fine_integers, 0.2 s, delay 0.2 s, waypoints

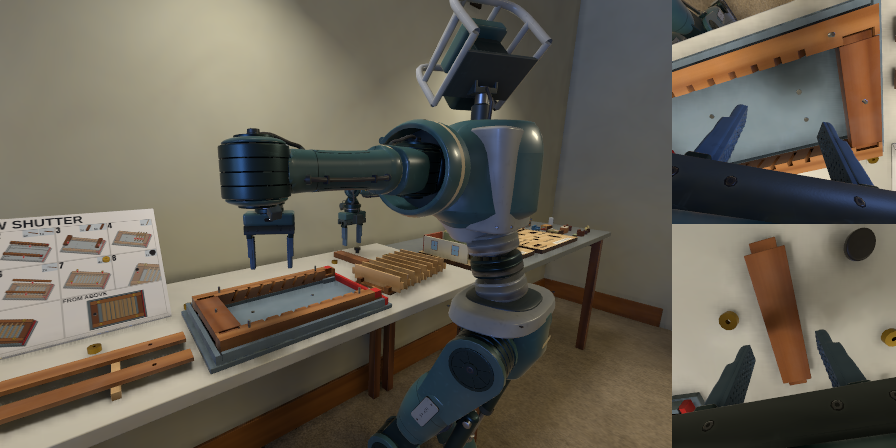R 561 -148 83, -1 0 -100, -8 -100 0, 64. L 329 368 161, 0 0 -100, 61 79 0, 73. Base. Camera -281 741 388, 71 -68 -19, -69 -73 0
56134,-14813,8273,-31373,1199,83,6352,32850,36847,16139,10106,29741,-68,7331,0,0,0

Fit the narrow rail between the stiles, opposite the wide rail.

56134,-14814,6680,-31373,1202,81,6352,32831,36860,16125,9886,29831,-94,3331,-18,-9,-3
